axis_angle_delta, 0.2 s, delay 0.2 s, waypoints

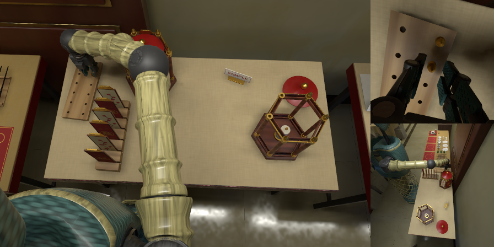R 752 321 67, 1 0 -100, 6 -100 0, 32. Base. Camera 156 -255 1252, 33 8 -94, 19 -98 -1

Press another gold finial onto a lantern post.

position: -0.1 0.0 -2.5; rotation: 0.62 -0.56 0.55 0.1
base: 0.0 0.0 0.0
